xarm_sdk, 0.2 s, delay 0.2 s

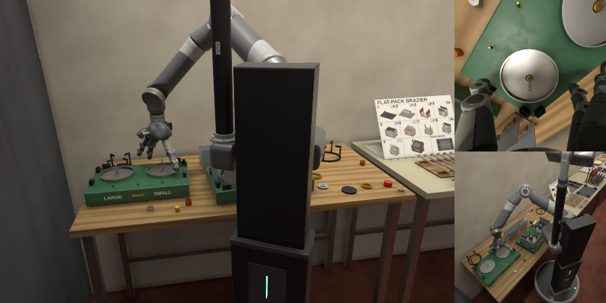R 209 558 116, 0 1 -100, 38 93 1, 152, tips 0 -93 176, 30 121 160, 0 90 178, -30 122 159. Base. Camera -921 -193 656, 87 35 -36, 36 -93 -3
arm.set_servo_cartesian([208.5, 557.7, 115.9, 179.4, 0.0, 157.9])
arm.set_gripper_position(850)
arm.move_thumb(0.0, -93.0, 175.9)
arm.move_index(30.3, 121.3, 159.7)
arm.move_middle(0.0, 90.4, 178.3)
arm.move_ring(-30.3, 122.4, 158.6)
base.move(0.0, 0.0, 0.0)

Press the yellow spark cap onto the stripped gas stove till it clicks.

arm.set_servo_cartesian([207.6, 557.0, 129.0, 179.4, 0.0, 156.9])
arm.set_gripper_position(761)
arm.move_thumb(0.0, -80.9, 176.0)
arm.move_index(30.3, 124.8, 156.6)
arm.move_middle(0.0, 78.4, 178.3)
arm.move_ring(-30.3, 124.0, 157.1)
